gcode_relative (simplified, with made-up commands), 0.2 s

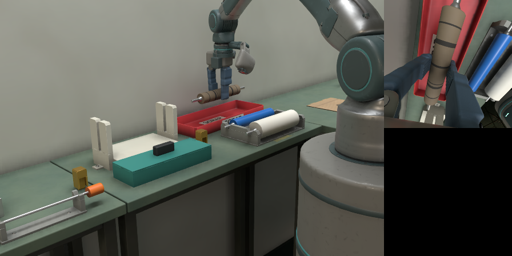R 676 -234 99, 0 0 -100, -100 -4 0, 34. Base. Camera -365 861 454, 71 -64 -30, -68 -73 -3

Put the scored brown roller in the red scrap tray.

G91 G1 X-1.0 Y-1.5 Z-13.7 A0.0 B0.0 C0.0 S22.8
